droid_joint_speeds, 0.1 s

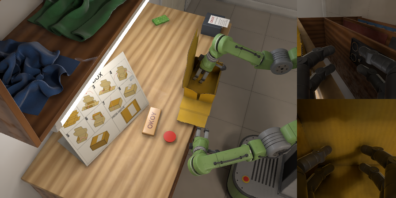R joints -19 9 44 62 38 -122 -33, 600 -34 884, 29 2 -96, -6 100 0, 47, tips 19 -32 147, 18 31 147, -18 31 147, -18 -31 146. L joints 36 6 37 44 107 -141 -56, 491 268 810, 15 -82 -56, -4 56 -83, 39, tips 18 28 147, 18 -27 147, -18 -28 147, -18 27 147. Torso joints 680. Base. Camera 472 966 1999, 22 -55 -81, -92 -38 0

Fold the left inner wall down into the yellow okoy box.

[0.00, 0.01, -0.01, -0.01, -0.01, 0.01, 0.00, 0.45, 0.000, 0.000, 0.000, 0.000, 0.000, 0.000, 0.000, 0.000, 0.000, 0.000, 0.000, 0.000, -0.07, -0.15, 0.68, -0.28, 0.54, -0.61, 0.75, 0.62, 0.000, 0.030, 0.000, 0.000, -0.030, 0.000, 0.000, -0.039, 0.000, 0.000, 0.030, 0.000, 0.000, 0.000, 0.000, 0.00]
